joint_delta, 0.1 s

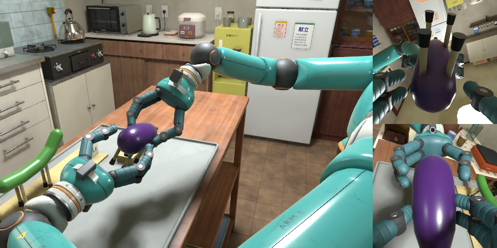R joints 107 21 -54 81 85 -51 47, 501 275 167, 2 85 -53, 87 25 43, 43, tips 0 -32 145, 12 29 146, -12 28 146. L joints 27 85 -9 86 6 76 -38, 483 332 171, 21 -96 17, 89 25 38, 68, tips 0 43 146, 12 -43 146, -12 -41 146. Torso joints 349. Base. Camera 72 643 450, 59 -69 -43, -76 -65 1

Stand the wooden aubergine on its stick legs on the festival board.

R506498498495505488506485t500532488i500474492m500474491 L469510520467509546498506t500503500i500496500m500496500 B500500500
